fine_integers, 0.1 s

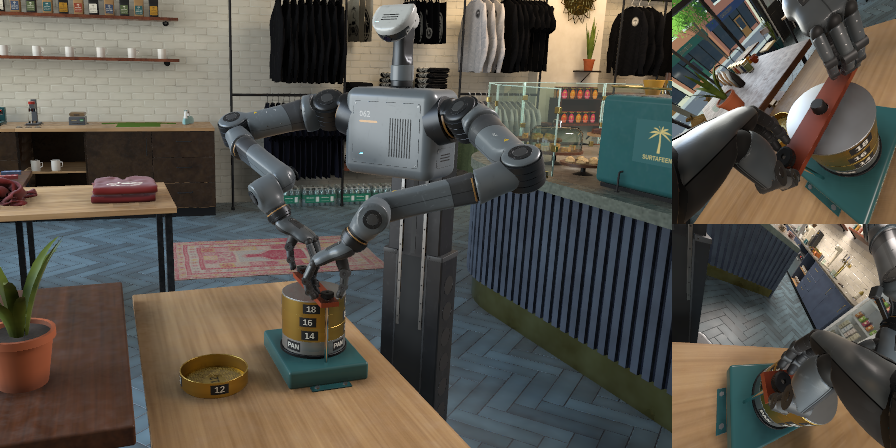R 386 -81 227, 0 0 -100, -27 96 0, 39, tips 16 19 124, 26 74 125, 6 75 124, -15 74 121. L 506 89 226, 0 0 -100, -43 90 0, 39, tips 17 -18 124, 26 -75 125, 6 -74 125, -15 -75 121. Base. Camera 1702 960 746, -79 -56 -23, -58 81 2
38625,-8068,22745,4224,-31122,24,3929,1649,1875,12357,2600,7405,12484,560,7502,12439,-1498,7388,12143,50590,8852,22591,6968,-30596,67,3934,1696,-1846,12364,2605,-7458,12464,560,-7404,12492,-1510,-7512,12099,0,0,0

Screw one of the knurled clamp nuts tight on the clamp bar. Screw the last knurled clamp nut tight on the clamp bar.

38655,-8147,22639,1338,-31462,49,1768,1650,3045,12356,2498,6183,12485,560,6287,12439,-1397,6127,12094,50609,8986,22588,4470,-31053,62,1076,1697,-3023,12364,2504,-6244,12464,560,-6141,12492,-1408,-6289,12099,1,0,3
